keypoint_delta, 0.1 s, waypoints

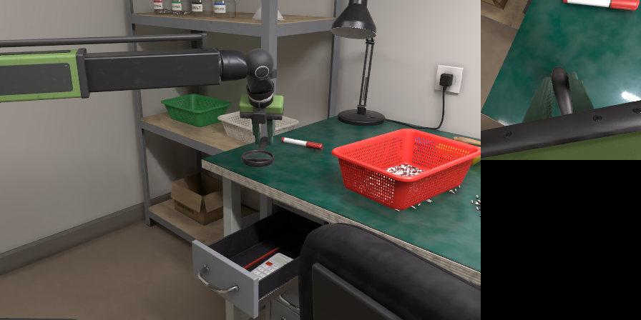R 63 411 1224, 8 89 45, 98 1 -19, 24. Camera 730, 0 36 93, 100 1 0

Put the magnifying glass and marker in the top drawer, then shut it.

R473496447584495492528494484
